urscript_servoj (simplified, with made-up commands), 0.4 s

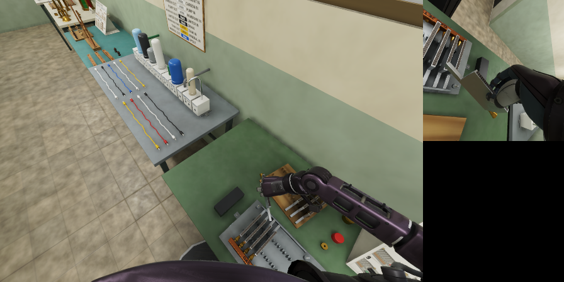R joints 11 62 -42 116 72 -50 -75, 353 -194 187, 35 -7 -93, -19 97 -14, 4, tips 14 33 102, 19 51 104, 3 50 104, -9 34 55, -18 32 50. Torso joints 903. Base. Camera 124 1 795, 59 4 -80, 6 -100 0
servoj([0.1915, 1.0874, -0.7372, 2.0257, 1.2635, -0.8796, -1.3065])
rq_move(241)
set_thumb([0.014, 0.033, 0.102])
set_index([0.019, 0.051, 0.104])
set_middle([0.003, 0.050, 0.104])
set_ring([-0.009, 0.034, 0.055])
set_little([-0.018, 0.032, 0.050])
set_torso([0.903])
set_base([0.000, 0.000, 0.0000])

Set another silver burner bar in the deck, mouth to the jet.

servoj([0.2954, 1.0217, -0.9312, 2.1436, 1.3020, -1.1963, -1.6976])
rq_move(255)
set_thumb([0.014, 0.044, 0.098])
set_index([0.018, 0.045, 0.102])
set_middle([0.003, 0.046, 0.102])
set_base([0.000, 0.000, -0.0001])
